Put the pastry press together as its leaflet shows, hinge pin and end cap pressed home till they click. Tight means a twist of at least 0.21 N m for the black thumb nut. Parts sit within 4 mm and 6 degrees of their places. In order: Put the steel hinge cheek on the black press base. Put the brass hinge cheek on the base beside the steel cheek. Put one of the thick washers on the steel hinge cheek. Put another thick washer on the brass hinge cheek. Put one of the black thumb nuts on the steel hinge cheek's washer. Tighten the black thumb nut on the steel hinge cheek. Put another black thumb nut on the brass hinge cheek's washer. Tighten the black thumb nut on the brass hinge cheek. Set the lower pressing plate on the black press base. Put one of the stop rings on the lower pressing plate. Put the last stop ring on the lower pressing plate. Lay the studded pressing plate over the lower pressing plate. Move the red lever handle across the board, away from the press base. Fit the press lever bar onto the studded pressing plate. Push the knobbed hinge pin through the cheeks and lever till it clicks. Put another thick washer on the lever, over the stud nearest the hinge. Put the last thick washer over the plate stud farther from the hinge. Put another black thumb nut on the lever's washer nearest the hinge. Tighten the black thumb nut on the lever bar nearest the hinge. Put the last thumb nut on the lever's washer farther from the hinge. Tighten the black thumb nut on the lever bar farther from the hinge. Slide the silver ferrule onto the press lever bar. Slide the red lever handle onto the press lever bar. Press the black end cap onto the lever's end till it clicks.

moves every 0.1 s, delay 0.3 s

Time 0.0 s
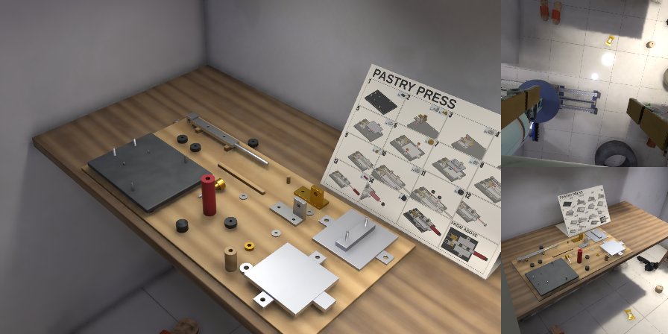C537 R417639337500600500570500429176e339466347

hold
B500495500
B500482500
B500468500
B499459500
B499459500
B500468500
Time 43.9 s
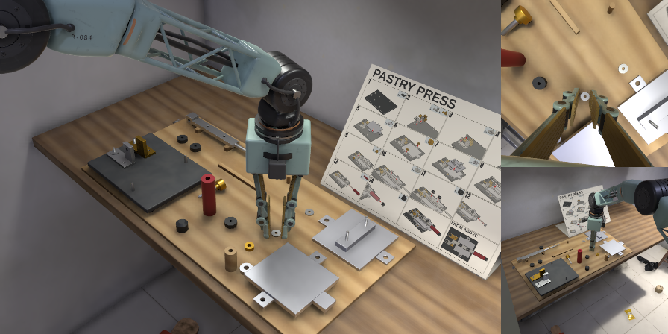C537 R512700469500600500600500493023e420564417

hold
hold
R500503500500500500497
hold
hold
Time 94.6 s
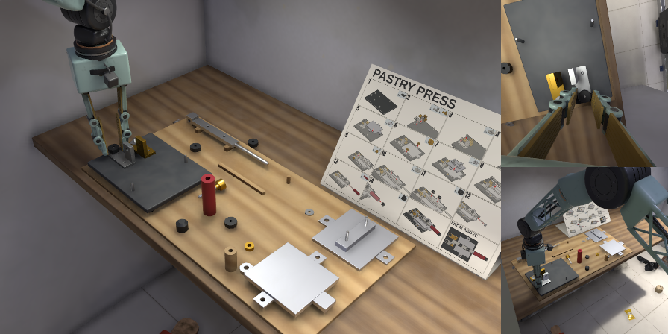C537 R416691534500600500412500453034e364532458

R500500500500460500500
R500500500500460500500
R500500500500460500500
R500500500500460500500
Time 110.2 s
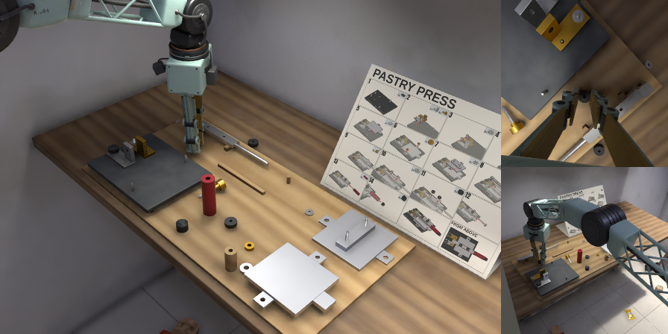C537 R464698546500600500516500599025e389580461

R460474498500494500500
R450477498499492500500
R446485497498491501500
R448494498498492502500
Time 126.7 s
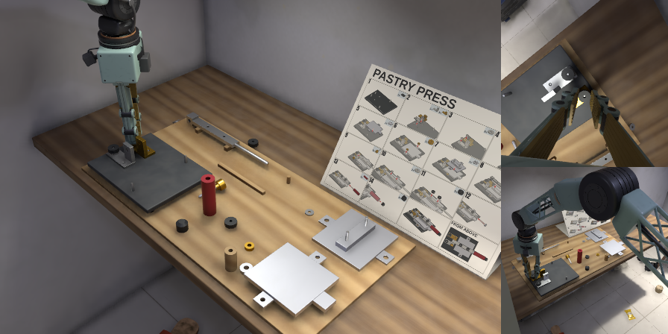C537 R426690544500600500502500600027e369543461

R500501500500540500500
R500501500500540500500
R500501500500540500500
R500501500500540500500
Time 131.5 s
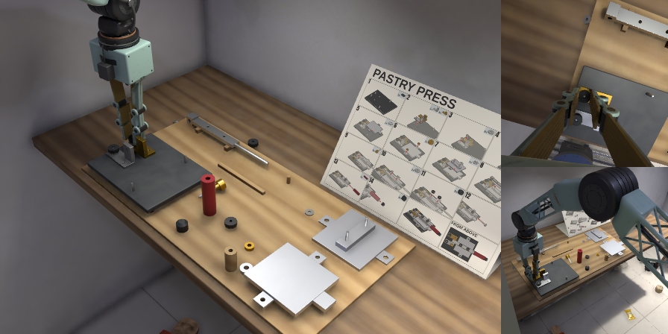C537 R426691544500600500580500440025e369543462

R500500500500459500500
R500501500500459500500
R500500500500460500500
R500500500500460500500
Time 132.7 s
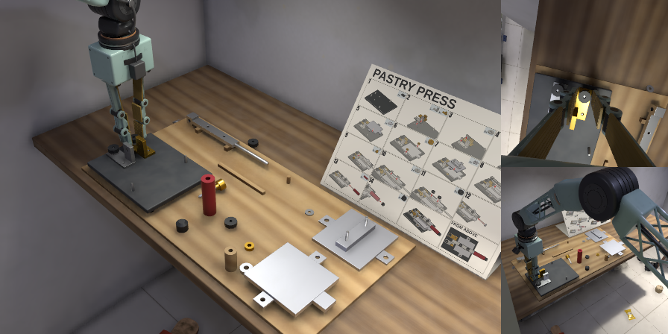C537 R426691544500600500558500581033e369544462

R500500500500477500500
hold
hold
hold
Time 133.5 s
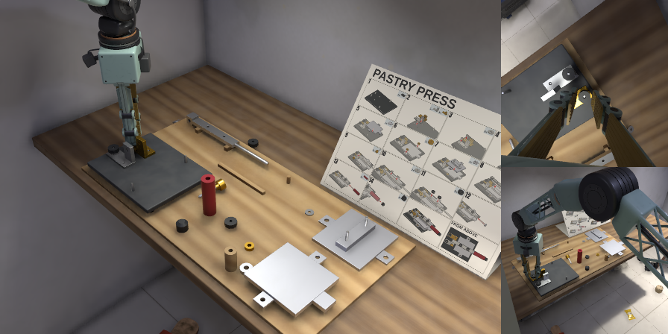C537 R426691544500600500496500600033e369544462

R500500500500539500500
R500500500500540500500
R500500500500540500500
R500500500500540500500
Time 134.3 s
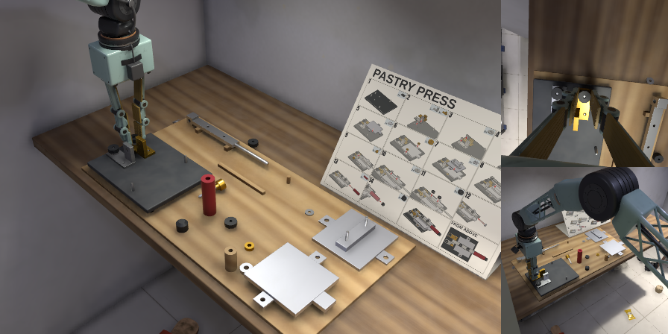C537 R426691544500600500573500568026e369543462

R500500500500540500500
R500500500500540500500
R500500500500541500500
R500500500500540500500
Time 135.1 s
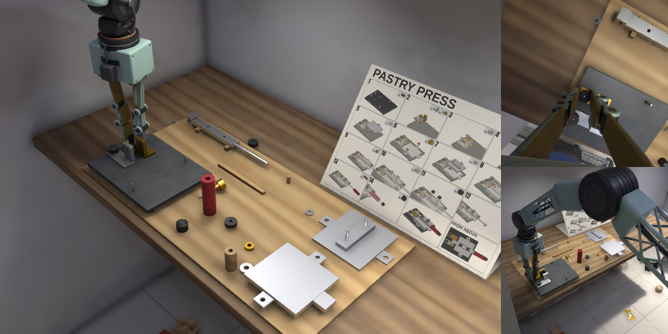C537 R426691544500600500585500447026e369544462

R500500500500462500500
R500500500500459500500
R500500500500459500500
R500500500500460500500
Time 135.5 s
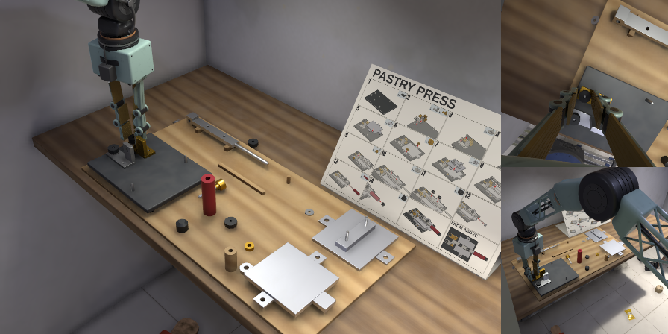C537 R426691544500600500590500457034e369543462

R500500500500460500500
R500500500500460500500
R500500500500460500500
R500500500500460500500
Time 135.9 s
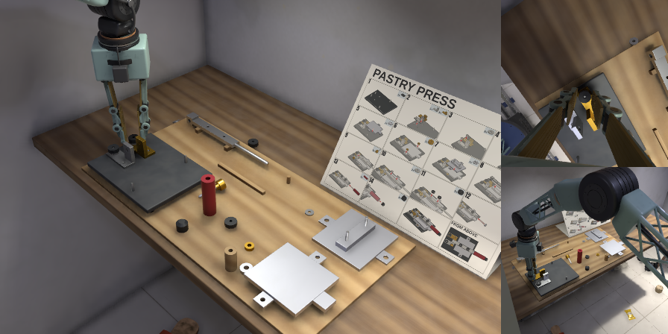C537 R426691544500600500598500518034e369543462

R500500500500460500500
R500500500500460500500
R501500500500460500500
R501500500501460500500
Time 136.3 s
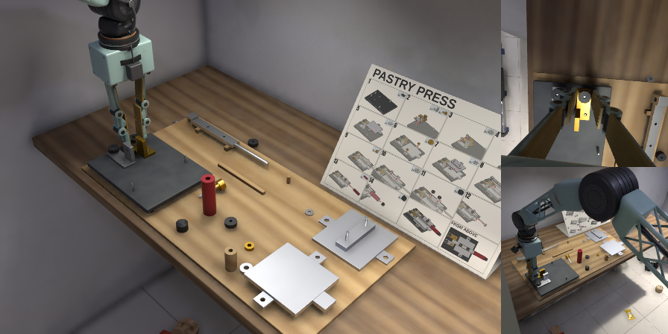C537 R426691544500600500570500571034e369544462

R500500500501464500467
hold
R500500500500502500500
R500500499500521500500
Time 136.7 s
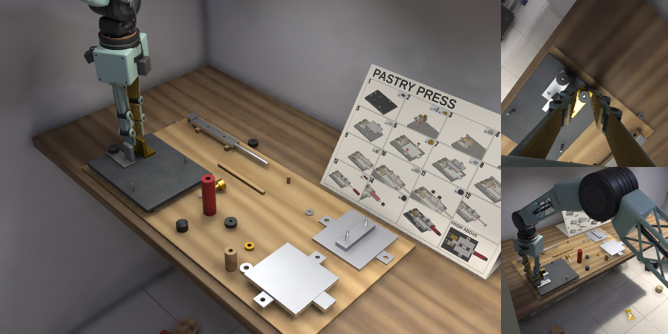C537 R426691544500600500516500599034e369544462

R500499500500535500500
R500499500500540500500
R500499500500541500500
R500499500500541500500
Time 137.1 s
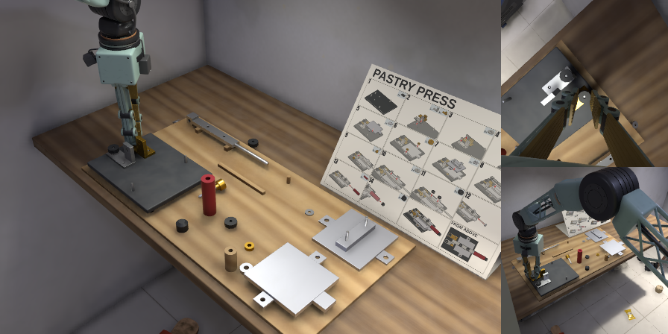C537 R426691544500600501506499600027e369543461

R500499500500540500500
R500499500500540500500
R500499500500540500500
R500499500500540500500
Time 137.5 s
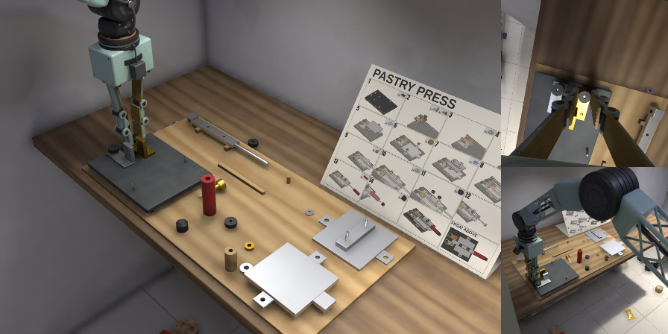C537 R426691544500600501568499573027e369543461

R500499500500540501500
R500499500500540501500
R500499500500540500500
R500499500500540501500
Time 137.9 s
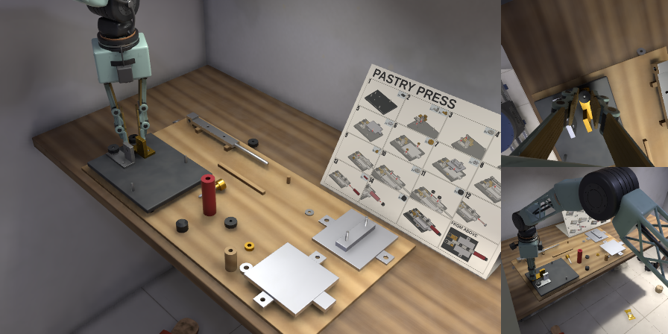C537 R426691544500600500598500521027e369543462

R500499500500540501500
R500499500500529500510
R499499500501509500507
R500499500501488501500
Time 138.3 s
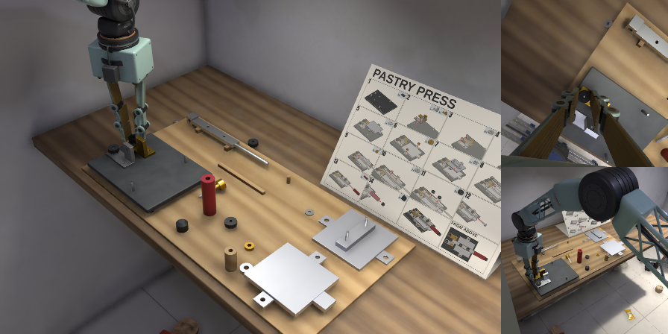C537 R426691544500600500592500461027e369544462

R500500499500471500500
R500501500500462500500
R499500500500459500500
R500500500500459500500
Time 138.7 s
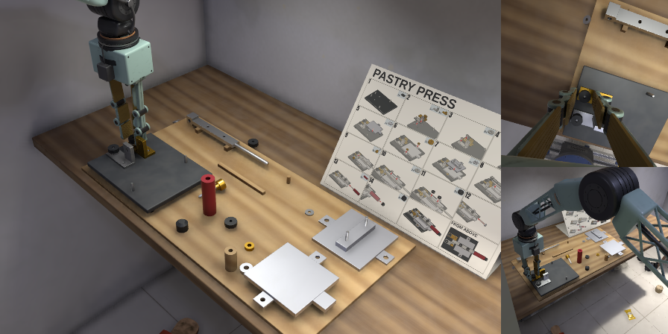C537 R426690544500600501584500445035e369543461

R500501500500460500500
R500500500500460500500
R500500500500460500500
R500500500500460500500
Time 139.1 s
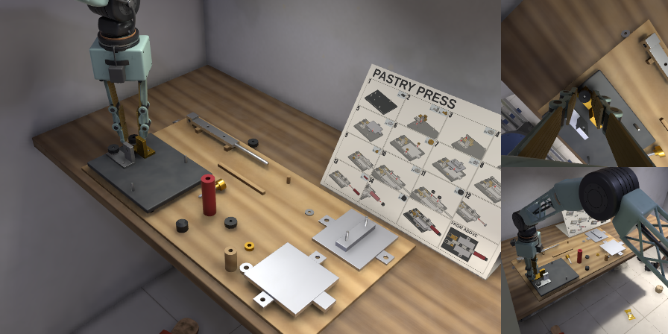C537 R426691544500600501600500495034e369543461

R500500500500460499500
R500500500500460499500
R500499500500460500500
R500501500500460500500
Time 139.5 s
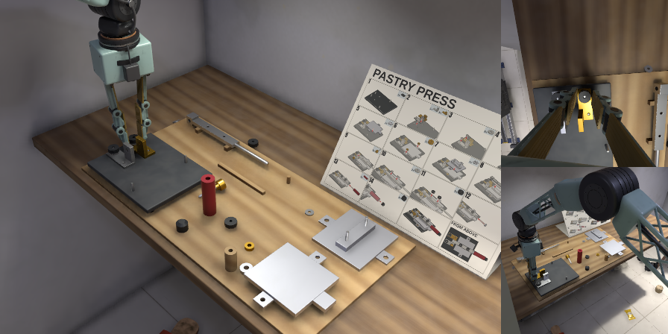C537 R426691544500600501580500560034e369544461

R500501500500460500500
R500499500500464500466
R500500500500481500500
R500500500500502500500
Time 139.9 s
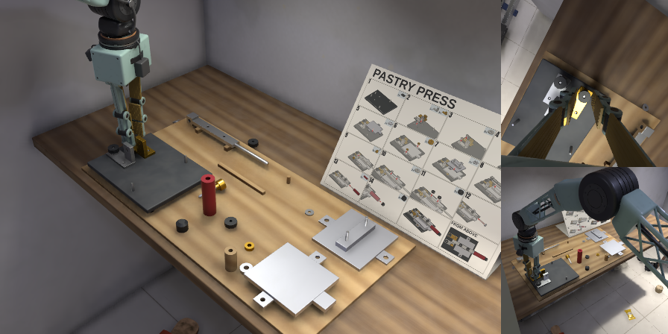C537 R426691544500600500531500595034e369543462

R500500500500522500500
R500500500500535500500
R500500500500540500500
R500500500500540500500
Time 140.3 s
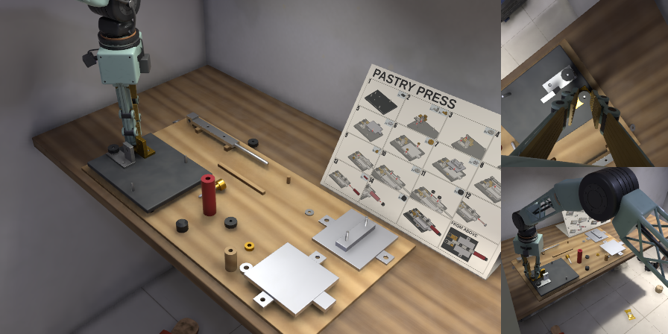C537 R426691544500600500500500600028e369544462

R500500500500540500500
R500500500500540500500
R500500500500541500500
R500500500500541500500
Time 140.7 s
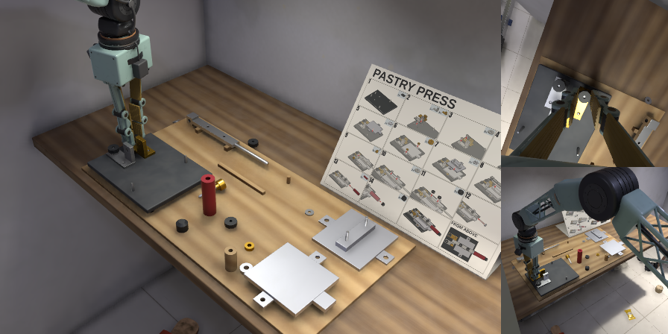C537 R426691544500600500555500583027e369543462

R500500500500540500500
R500500500500540500500
R500500500500540500500
R500500500500540500500
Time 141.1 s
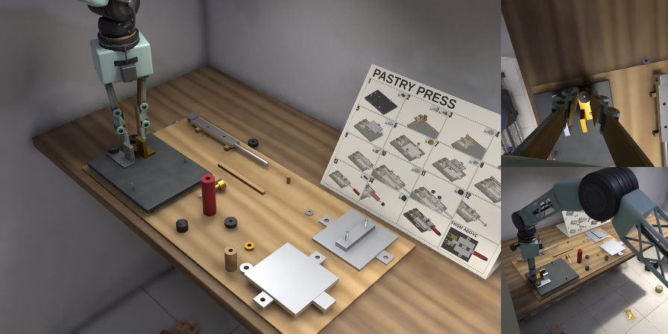C537 R426691544500600500594500535027e369544462

R500500500500540500500
R500500500500540500500
R500500500500529500510
R500500500500509500507
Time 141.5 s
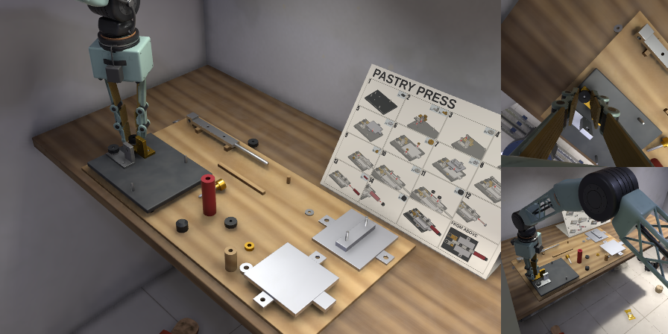C537 R426691544500600500597500475027e369544462

R499500500500487500500
R500500500500470500500
R500500500500462500500
R500500500500460500500
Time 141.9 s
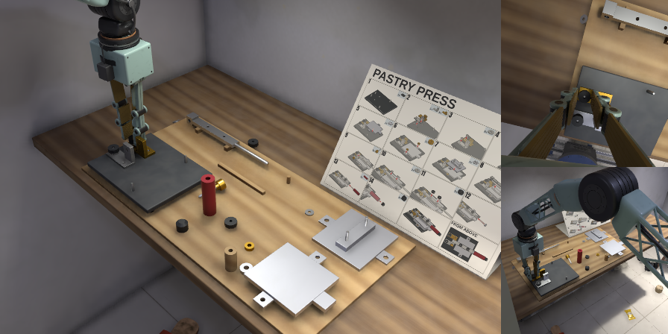C537 R426691544500600500579500439037e369544462

R500500500500460500500
R500500500500460500500
R500500500500459500500
R500500500500459500500
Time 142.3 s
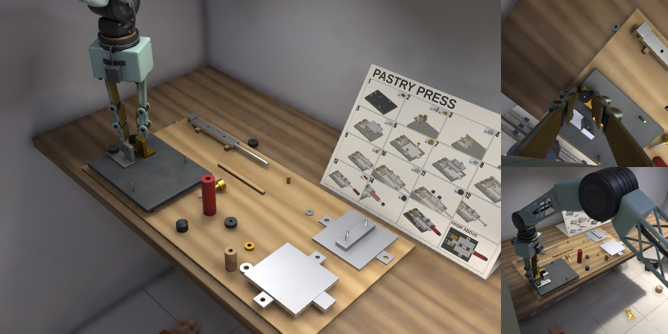C537 R426691544500600500599500486034e369544462

R500500500500460500500
R500500500500460500500
R500500500500460500500
R500500500500460500500
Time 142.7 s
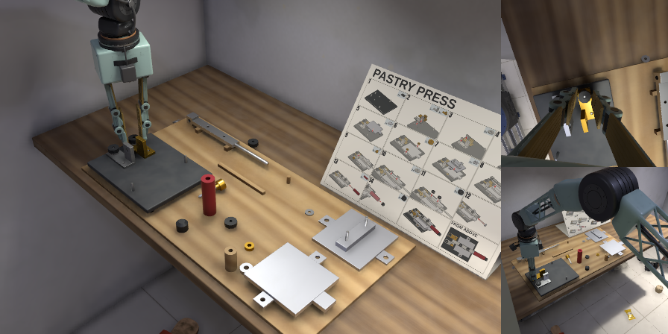C537 R426691544500600500588500547034e369544462

R500500500500460500500
R500500500501461500500
R500500500501463500500
R500500499500477500500
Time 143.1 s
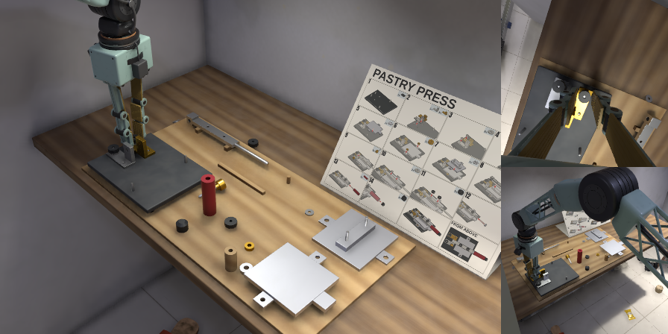C537 R426691544500600500552500586034e369544462

hold
R500500500
R500500500500500500500
R500500500
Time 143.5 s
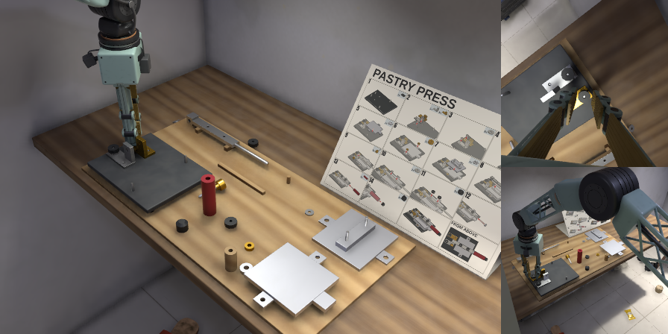C537 R426691544500600501496499600034e369543461

hold
hold
hold
R500500500500504500466
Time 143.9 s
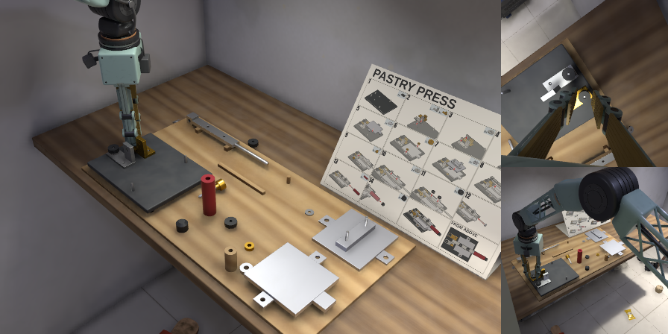C537 R426691544500600500495500600034e369544461

R500500500500510500500
R500500500500523500500
R500500500500534500500
R500500500500539500500
R500500500500540500500
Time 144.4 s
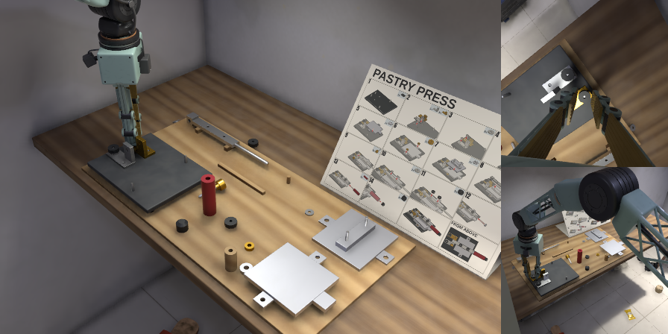C537 R426691544500600500503500600027e369544461

R500500500500541500500
R500500500500540500500
R500500500500540500500
R500500500500540500500
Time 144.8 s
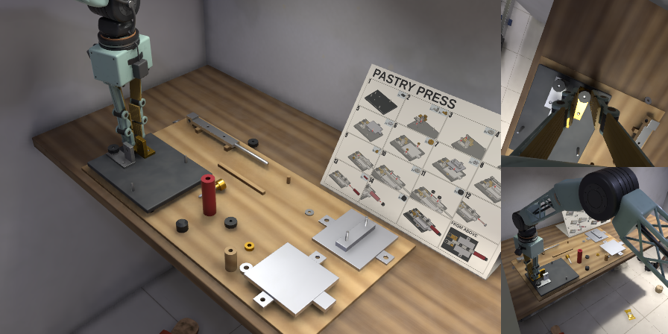C537 R426691544500600500555500583026e369543462

R500500500500540500500
R500500500500540500500
R500500500500540500500
R500500500500540500500
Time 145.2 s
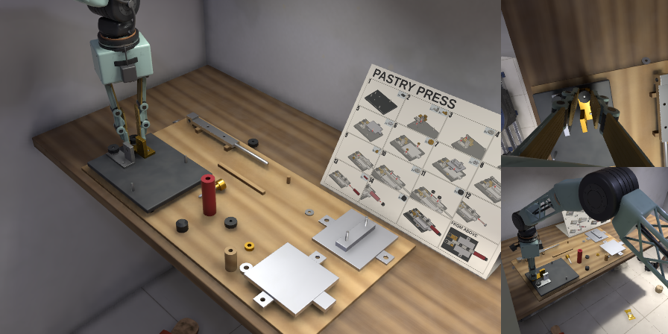C537 R426691544500600500593500536026e369544462

R500500500500540500500
R500500500500540500500
R500500500500529500510
R500500500500509500507
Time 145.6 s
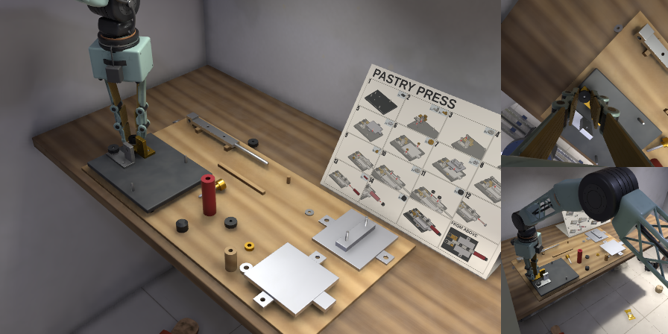C537 R426691544500600500597500475026e369544462

R500500500500488500500
R500500500500470500500
R500500500500461500500
R500500500500460500500
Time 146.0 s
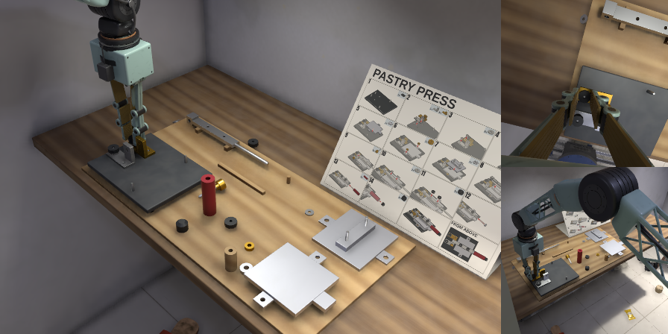C537 R426691544500600500579500439031e369544462

R500500500500460500500
R500500500500460500500
R500500500500460500500
R500500500500460500500
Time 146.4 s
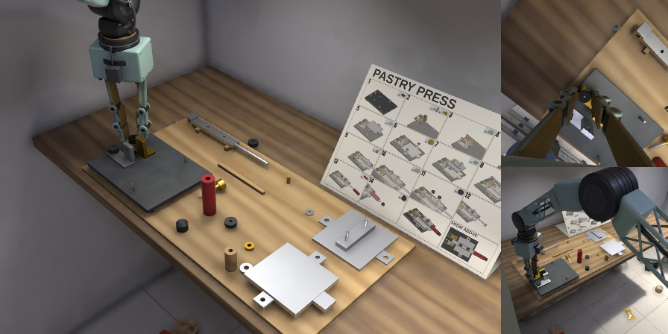C537 R426691544500600500599500487034e369544462

R500500500500460500500
R500500500500460500500
R500500500500460500500
R500500500501460500500
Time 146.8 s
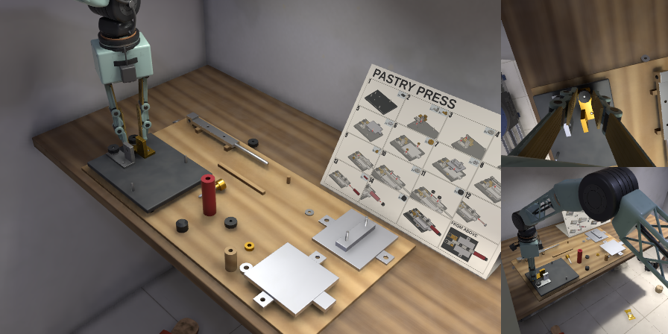C537 R426691544500600500589500546034e369544462

R500500500501460500500
R500500500500460500500
R500500500500463500467
hold
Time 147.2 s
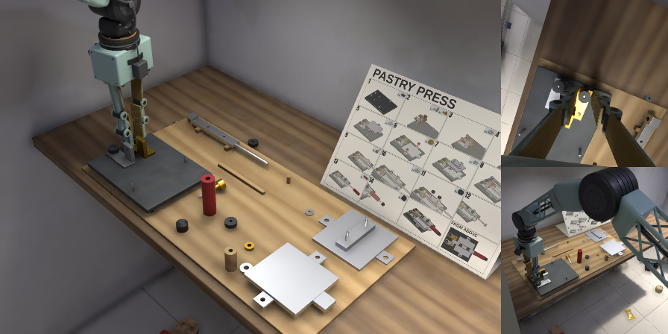C537 R426691544500600500545500589034e369544462

R500500499500502500500
R500500500500522500500
R500500500500535500500
R500500500500540500500
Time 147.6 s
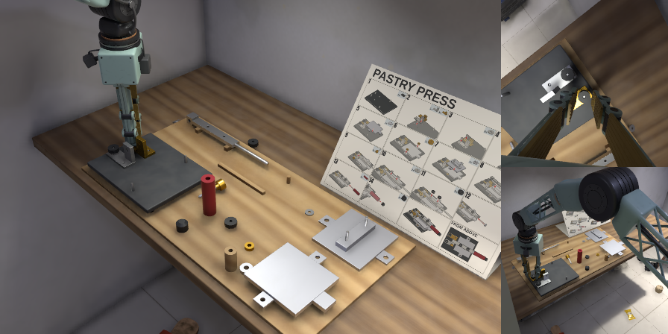C537 R426691544500600501498499600030e369544461

R500500500500541500500
R500500500500541500500
R500500500500540500500
R500500500500540501500
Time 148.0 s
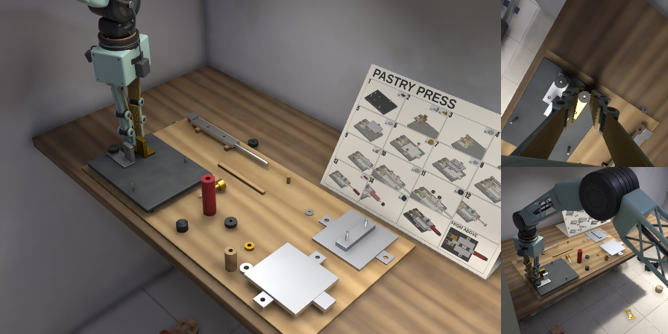C537 R426691544500600501542499591026e369543461

R500500500500540501500
R500500500500540500500
R500500500499540500500
R500500500499540501500
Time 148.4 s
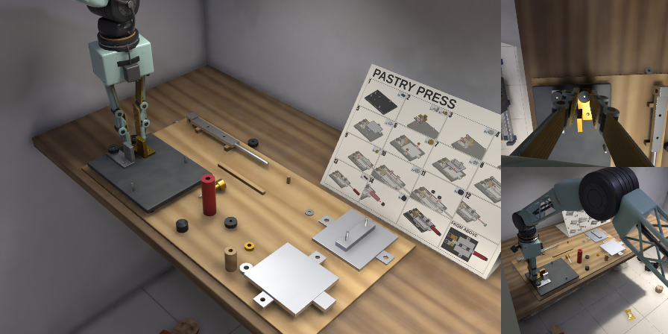C537 R426691544500600501587499550026e369543461

R500501500500540501500
R500501500501540500500
R500501500500540500500
R500501500500529500510
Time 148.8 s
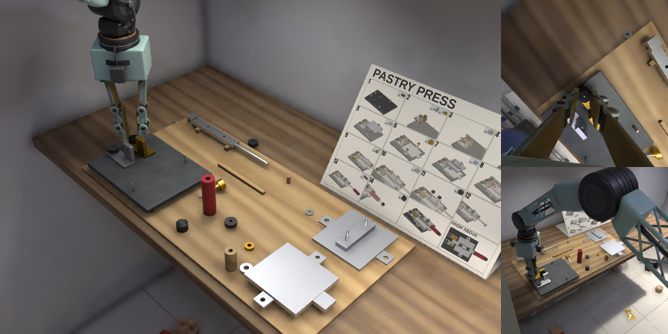C537 R426691544500600500600500490025e369544462

R500500500500509500508
R500500500500488500500
R500500500500471500500
R500500500500462500500
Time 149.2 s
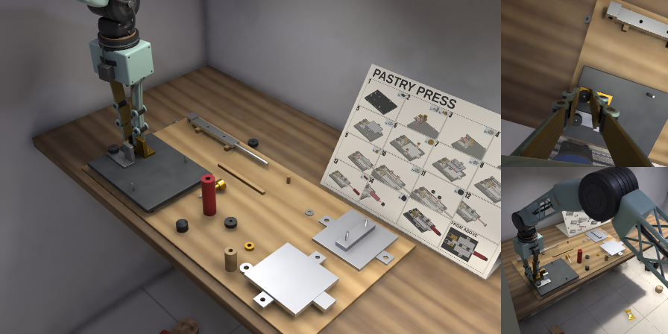C537 R426691544500600500580500440026e369544462

R500500500500459500500
R500500500500459500500
R500500500500460500500
R500500500500460500500
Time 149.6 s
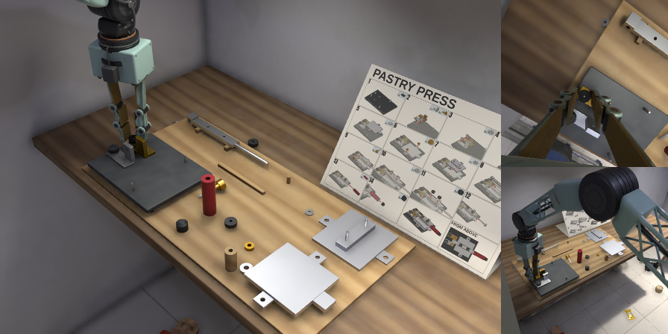C537 R426691544500600500596500471033e369544462

R500500500500460500500
R500500500500460500500
R500500500500460500500
R500500500500460500500
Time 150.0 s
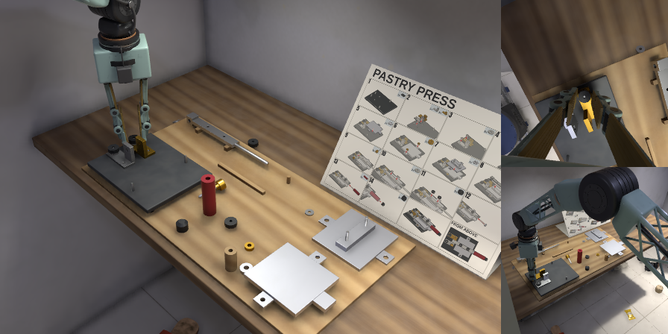C537 R426691544500600500595500533033e369544462

R500500500500460500500
R500500500500460500500
R500500500500460500500
R500500500501463500467
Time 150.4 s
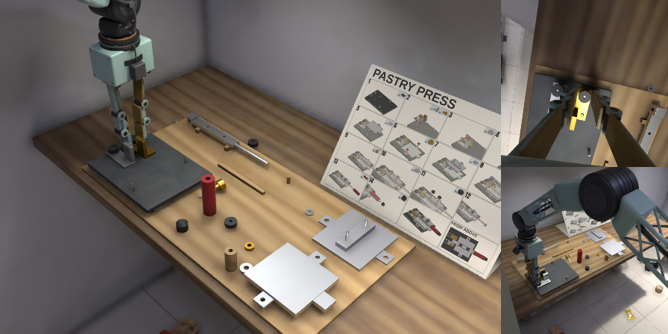C537 R426691544500600500558500581033e369544462

R500500501501477500500
R500500500
hold
hold
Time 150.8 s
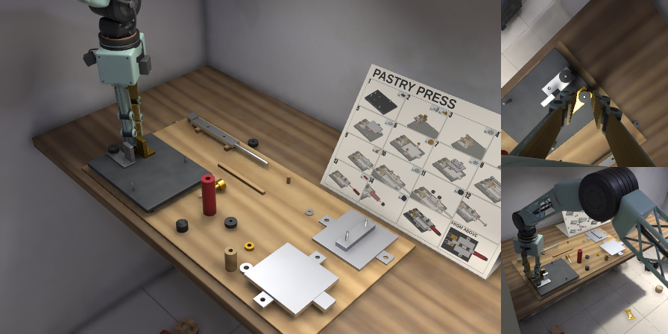C537 R426691544499600500502500600033e369544462

hold
hold
hold
R500500500500517500500
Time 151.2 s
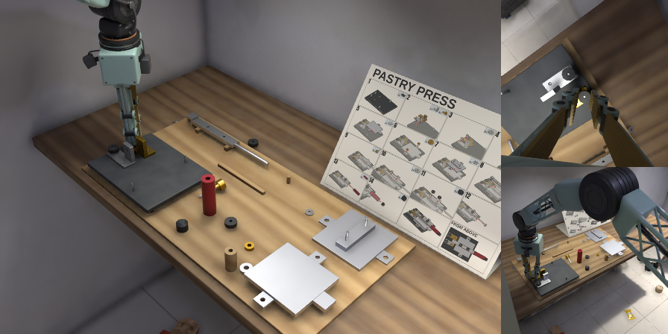C537 R426691544499600501496499600025e369544461

R500500500500534500500
R500500500500540500500
R500500500500540500500
R500500500500540500500
R500500500500540500500
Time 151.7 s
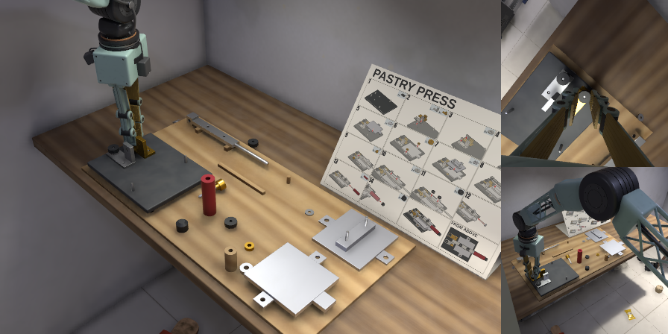C537 R426691544500600501529499596025e369543461

R500500500500540500500
R500500500500540500500
R500500500500540500500
R500500500500541501500
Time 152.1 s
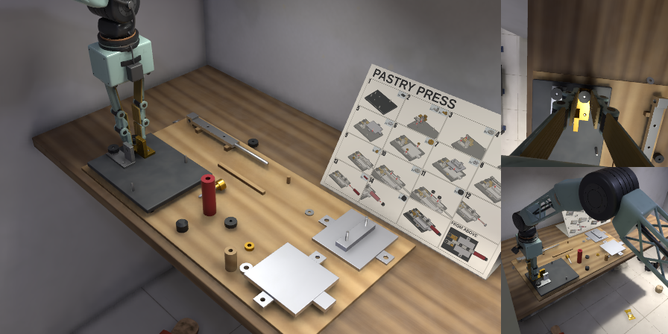C537 R426691544500600501578499562025e369543461

R500500500500541501500
R500500500500541501500
R500500500500542501500
R500500500500542500500
